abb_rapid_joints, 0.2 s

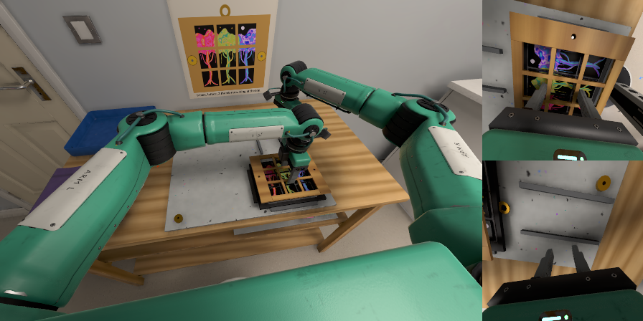R joints 84 38 -84 70 -95 90 -76, 724 -298 78, -1 1 -100, 95 32 0, 38. L joints 85 -14 -92 76 -95 88 0, 474 -236 69, 0 1 -100, -100 1 0, 63. Torso joints 587. Base. Head -10 49. Camera 133 -16 555, 65 -11 -75, -17 -99 0
T_ROB_R: MoveAbsJ [83.7,37.7,-84.5,70.3,-94.8,89.6,-76.3], vmax, fine, tool0;
T_ROB_R: g_MoveTo 38.0;
T_ROB_L: MoveAbsJ [85.2,-13.9,-92.2,76.4,-94.6,88.2,0.1], vmax, fine, tool0;
T_ROB_L: g_MoveTo 62.7;
Set_torso [587.1];
Set_base [0.0,0.0,0.0];
Set_head [-9.6,48.7];

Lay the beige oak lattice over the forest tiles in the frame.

T_ROB_L: MoveAbsJ [85.0,-14.1,-92.4,75.9,-94.7,88.0,-0.2], vmax, fine, tool0;
T_ROB_L: g_MoveTo 53.2;
Set_head [-9.8,48.8];
